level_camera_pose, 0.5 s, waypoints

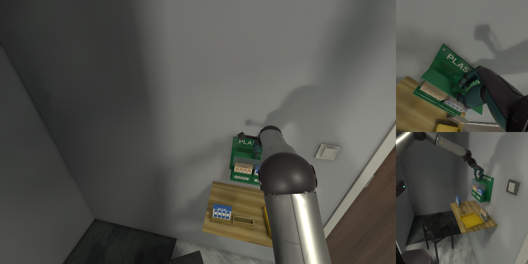R 278 606 691, 3 100 6, 22 -7 97, 10, tips 15 34 124, 24 59 125, 6 59 125, -10 42 56, -22 41 51. Base. Camera 1787, 0 57 82, 100 0 0
R569652423503600506522493597010t500500500i500500500m500500500r500500500l500500500 B500500500

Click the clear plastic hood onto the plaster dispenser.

R568664421505599513521487597000t501511497i499494498m500495498r500499501
